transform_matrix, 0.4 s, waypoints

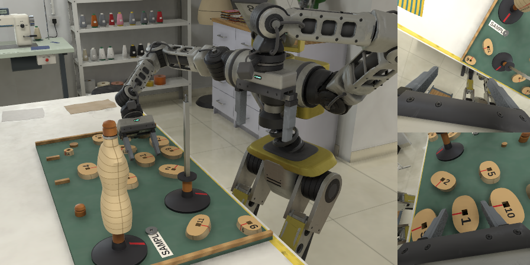R 364 -231 36, 21 71 -67, 96 -28 0, 74. L 419 274 288, 0 0 -100, 0 -100 0, 110. Base. Camera 1074 810 613, -62 -69 -38, -74 67 0
right matrix: 0.186 0.960 0.211 0.364 0.641 -0.281 0.714 -0.231 0.745 0.003 -0.667 0.036; gripper: 0.074
left matrix: 1.000 0.001 0.001 0.419 0.001 -1.000 0.000 0.274 0.001 0.000 -1.000 0.288; gripper: 0.110
base: 0.000 0.000 0.000

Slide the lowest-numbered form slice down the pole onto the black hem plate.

right matrix: 0.186 0.959 0.212 0.364 0.642 -0.282 0.713 -0.232 0.744 0.004 -0.668 0.027
left matrix: 1.000 0.001 0.000 0.419 0.001 -1.000 0.000 0.275 0.000 0.000 -1.000 0.287
